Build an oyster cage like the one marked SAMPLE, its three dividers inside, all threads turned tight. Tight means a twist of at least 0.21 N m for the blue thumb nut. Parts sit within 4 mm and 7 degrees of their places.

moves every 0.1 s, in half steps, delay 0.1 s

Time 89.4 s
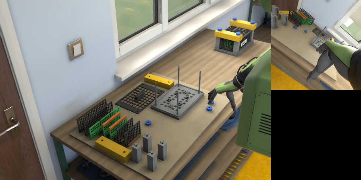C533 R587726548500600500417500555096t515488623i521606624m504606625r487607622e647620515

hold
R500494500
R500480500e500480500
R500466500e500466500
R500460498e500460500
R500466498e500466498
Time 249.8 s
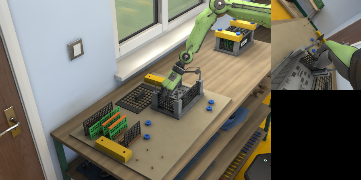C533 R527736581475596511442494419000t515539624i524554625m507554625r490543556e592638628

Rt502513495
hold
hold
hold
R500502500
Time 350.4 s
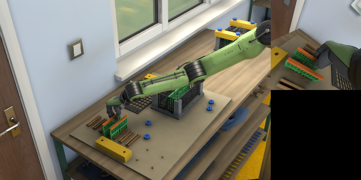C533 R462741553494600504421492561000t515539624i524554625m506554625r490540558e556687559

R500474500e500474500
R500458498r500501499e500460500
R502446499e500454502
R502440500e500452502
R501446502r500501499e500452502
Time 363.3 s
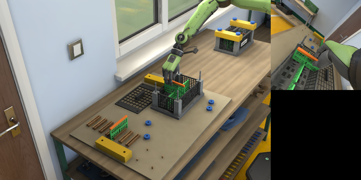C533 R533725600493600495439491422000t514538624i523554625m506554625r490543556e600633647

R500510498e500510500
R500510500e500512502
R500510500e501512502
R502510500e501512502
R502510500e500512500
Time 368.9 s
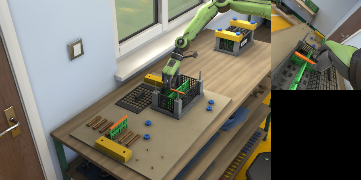C533 R533727600493600494439491421022t515529625i524566625m506566626r490540566e600635647

R504448501e500454500
R506452501e500456500
R506450501e500456500
R504458501e500456502
R504470501e501466502
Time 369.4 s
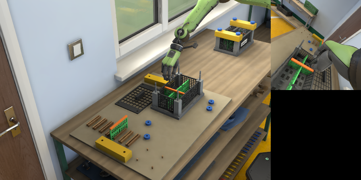C533 R533715600493600494439491421022t515529625i524566625m506566626r490540566e600623647

hold
hold
hold
hold
hold
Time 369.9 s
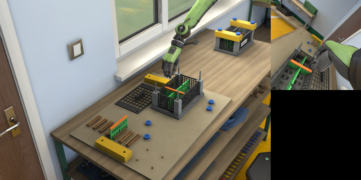C533 R533713600493600494439491422022t515529625i524566625m506566626r490540566e600621647

B501500500
B508500500
B520500501
B534500501
B545500501
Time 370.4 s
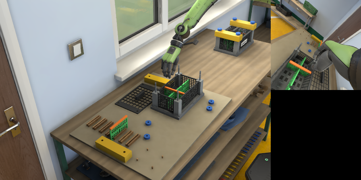C533 R530712597492600494439490422022t515528625i524566625m506566626r490540566e595621641

B554500501
B561500502
B565500502
B567500502
B566500502
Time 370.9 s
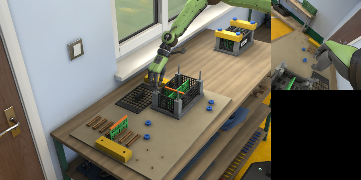C533 R511712572492600494439491421022t515528625i524566625m506566626r490540566e575621616

B562500502
B555500501
B546500501
B535500501
B524500501
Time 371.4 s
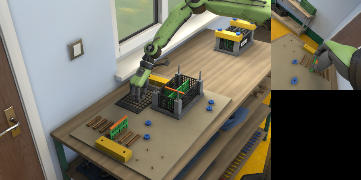C533 R492713547493600495440491421022t515528625i524566625m506566626r490540566e558621594

hold
hold
hold
hold
hold
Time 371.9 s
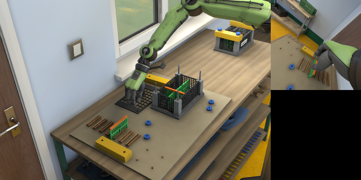C533 R490712545493600494440491421022t515528625i524566625m506566626r490540566e556621592

hold
hold
hold
hold
hold
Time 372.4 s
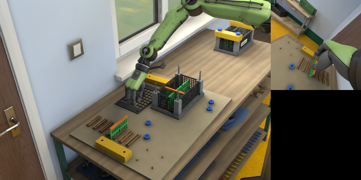C533 R490712545493600494440491421022t515528625i524566625m506566626r490540566e556621592

hold
R496504507493510504500t500498500i500502500m500502500
R492510517485524511500
R488518524477536517500i500501500
R483522527474544521500
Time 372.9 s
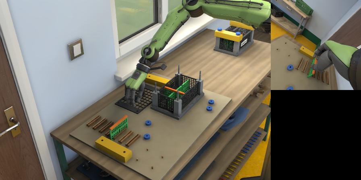C533 R488714546487598489432483429025t515527625i524567625m506567626r490540566e560628600

R480528522474550521500
R478530515477554519500
R475532508480556514500
R472532504483558510500
R469532499486560505500
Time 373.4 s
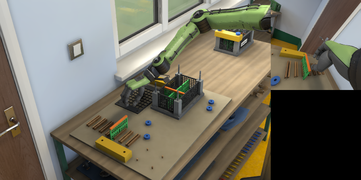C533 R482721551464591481413460473026t515527625i524567625m506567626r490540566e573657608

R465532493488560497500
R464526487492560492500
R464520485494560484500
R468512486495558478500
R474506490494554474500
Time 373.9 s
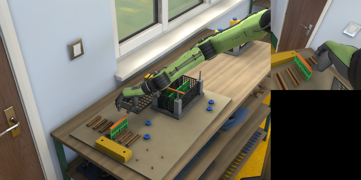C533 R473729549464593493409467525026t515527625i524567625m506567626r490540566e573680585

R483500492494548472500
R491496496494540472500
R497494497495532476500
R500494498496522481500
R502496500498512489500
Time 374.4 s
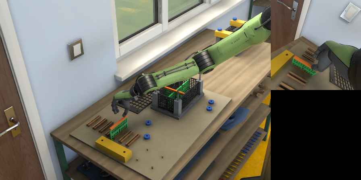C533 R471729547486599498420490559026t515527625i524567625m506567626r490540566e565678564

hold
hold
hold
hold
R500500500
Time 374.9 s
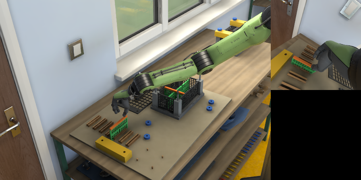C533 R471729547489599498421492561026t515527625i524567625m506567626r490540566e564678563

R500510500e501512502
R500526500e500528502
R500542498e500542500
R500548498e500546500
R500546498e500546500
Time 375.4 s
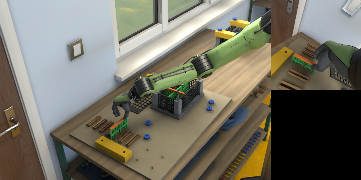C533 R471737547489599498421492561026t515527625i524567625m506567626r490540566e565685563

R500534500e500538500
R500516500
hold
hold
hold
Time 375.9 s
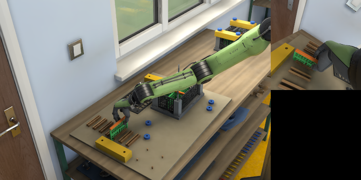C533 R471741547488599498421492561026t515527625i524567625m506567626r490540566e564690563

hold
Rt500504500i500497500m500496500
Rt500506500i500495500m500494500
Rt500506500i500495500m500494500
Rt500505500i500495500m500494500
Rt500505500i500495500m500494500
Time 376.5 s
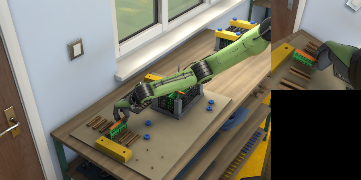C533 R471741547489599498421492561013t515533625i524562625m506561626r490540566e564690563

Rt500505500i500495500m500494500
Rt500505500i500495500m500494500
Rt500505500i500495500m500494500
Rt500501500i500494500m500498499
Rt500504498i500499499m500497498
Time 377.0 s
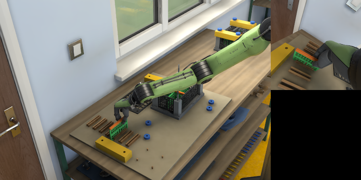C533 R471741547488599498421492561003t515537625i524555626m507554627r490540566e564690563

Rt501510496i499497498m499495497r500501499
Rt502516495i498496498m499493497r500500497
Rt502516494i498494497m499492496
Rt502515495r500500497
Rm499491496r500500497
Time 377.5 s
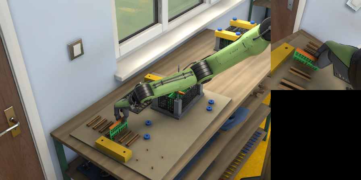C533 R471741547489599498421492561000t515539624i523555625m506554626r490540563e564690563

hold
Rr500500497
R500498500
R500492500i499494498r500501497
R500478500e500482500
R500462498e500464500
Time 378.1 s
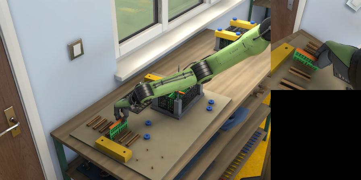C533 R471740547489599498421492561000t515539624i523555625m506554626r490541558e564689564

R502450500t501514495r500501499e500454502
R502442500e500452502
R502444500e500452502
R500450500i499493498r500501499e500454502
R502456500e500456500
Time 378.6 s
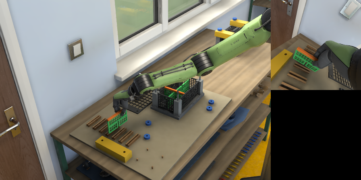C533 R471727547488599498422492562000t515539624i523555625m506553626r490542557e564676564

R500454500e500454500
R502454500e500454500
R500454500e500454500
R502462500e502456500
R500474500e502468499
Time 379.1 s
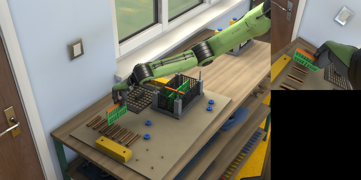C533 R471715547488599498422492561000t515539624i524555625m506553626r490543556e564664564

hold
hold
hold
hold
hold
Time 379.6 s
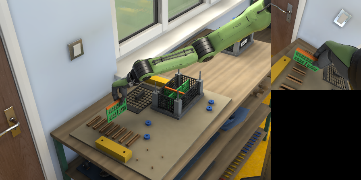C533 R471713547489599498421492561000t515539624i524554625m506553626r490543556e564662563

B499500500
B493500500
B482500500
B470500500
B459500499
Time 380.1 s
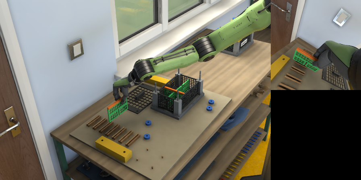C533 R474714551489599498421492561000t515539624i524554625m506553626r490543556e569662569

B450500499
B442500500
B436500500
B432500500
B431500500
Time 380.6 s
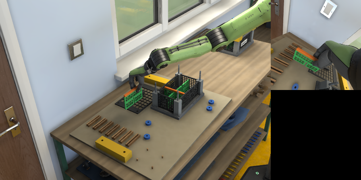C533 R494713576489599498421492561000t515539624i524554625m506553626r490543556e588662593

B432500500
B434500500
B439500500
B445500500
B454500500
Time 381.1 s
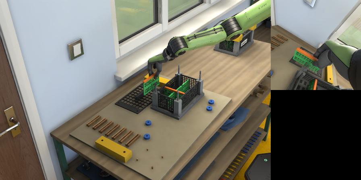C533 R515713602488599498421492561000t515539624i524554625m506553626r490543556e608662618

B463500500
B474500500
B486500500
hold
Rt500514495i498493497m500492496
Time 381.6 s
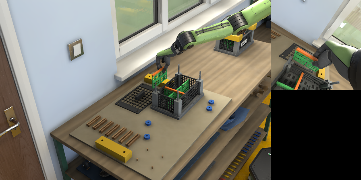C533 R523713612488599498421492561000t515539624i524554625m506553626r490543556e616662628

hold
hold
hold
R493498521502496509500
R477498542504490517500
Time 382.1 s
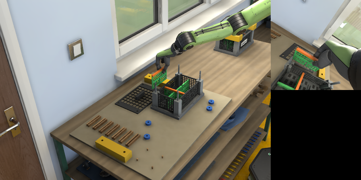C533 R522713612486599498421490560000t515539624i523554625m507553626r490543556e616662629

R467496568508482527500
R465490586510474533500
R472480590512466536500
R480470582513460532500
R491464562514452526500
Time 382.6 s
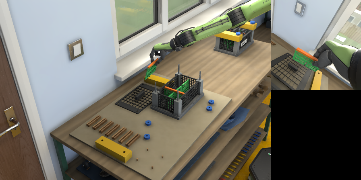C533 R513709633460592500415463537000t515539624i523554625m507553626r490543556e621659651

R500462543516446520500
R511462521516442512500
R520464503514440503500
R533470483514440495500
R540474471513440489500
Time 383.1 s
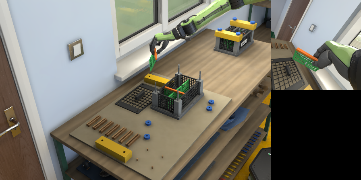C533 R516700637455589489413454485000t515539624i523554625m507553626r490543556e622639670

R546480456512442482500
R552484449513444479500
R557490442514444475500
R564494441513446470500
R565498444513452470500
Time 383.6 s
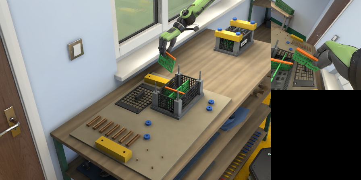C533 R531697623481597483425475438000t515539624i523554625m507553626r490543556e614617668

R562500449513460472500
R551500461510468478500
R537498474506478483500
R520498486504488491500
hold
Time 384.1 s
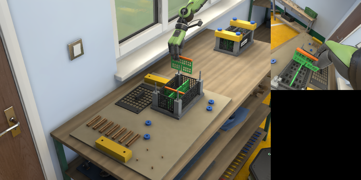C533 R544698614502599489441492420000t515539624i523554625m507553626r490543556e609608659

hold
hold
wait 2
R500508500e500510500
R500524500e500526500
R500542500e500540500
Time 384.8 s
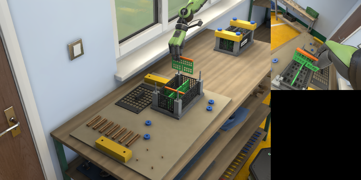C533 R544700614502599489441492420000t515539624i523554625m507553626r490543556e609610659

R500552500e500546500
R498556500e500548500
R499552498e500546500
R499544498e500544500
R498530500e499538498
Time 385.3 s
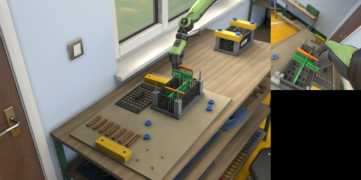C533 R544713614502599490441493420000t515539624i523554625m507553626r490543556e609623659

R498512500
hold
hold
hold
hold
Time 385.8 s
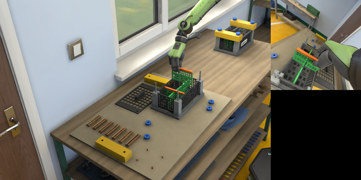C533 R544714614502599489441492420000t515539624i523554625m507553626r490543556e609625659

hold
hold
hold
R502500500
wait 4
R502502499
R502504499
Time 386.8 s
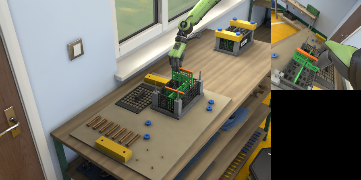C533 R544715614502599489441492420000t515539624i523554625m507553626r490543556e609625659

R500506500
R500508500
R500508500
R500508500
R500506500
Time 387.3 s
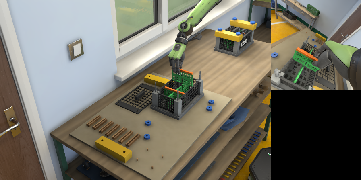C533 R544717614502599489441493420000t515539624i523554625m507553626r490543556e609627659

R500504500
R500504498
hold
hold
hold
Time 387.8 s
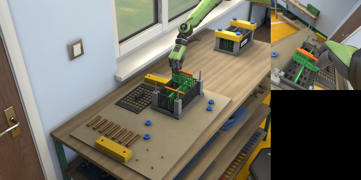C533 R544718614502599489441493420000t515539624i523554625m507553626r490543556e609628659

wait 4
R500502500
hold
R500504500
hold
R502504500
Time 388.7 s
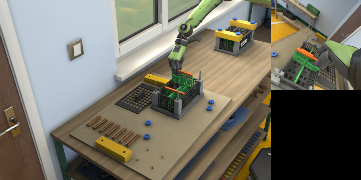C533 R544719614502599489441492420000t515539624i523554625m507553626r490543556e609629659

R502504500
R502506500
R500506500e500508498
R500508500e499510498
R500508498e499510498
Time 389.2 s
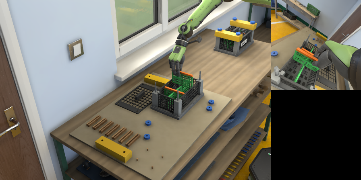C533 R544720614502599489441493420000t515539624i523554625m507553626r490543556e609631659

R500506498i499494498e500508500
R500506500e500508500
R500508500e500510500
R500508500e500510500
R500510500e500510500
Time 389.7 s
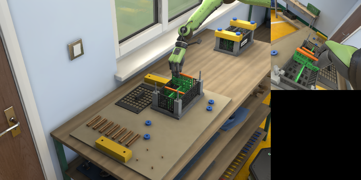C533 R544723614502599489441492420000t515539624i523554625m507554626r490543556e609633659

R500510500e500510500
R500510498e500510500
R500508498e500510500
R500510500e500510500
R500510500e500510500
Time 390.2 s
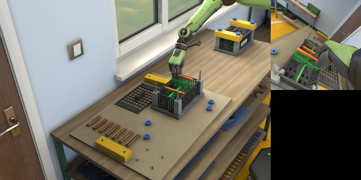C533 R544725614502599489441492420000t515539624i523554625m507554626r490543556e609635659

R502510500e500514500
R502510500e500510500
R502510500e500512500
R500510498e500512500
R500510498e500512498
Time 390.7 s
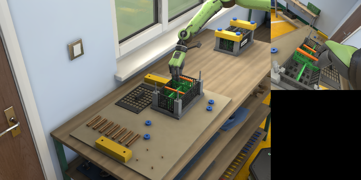C533 R544728614502599489441492420000t515539624i523554625m507554626r490543556e609638659

R500510500e500512498
R500510500e500512500
R500512500e500512500
R500510500e500512500
R500510500e500510500
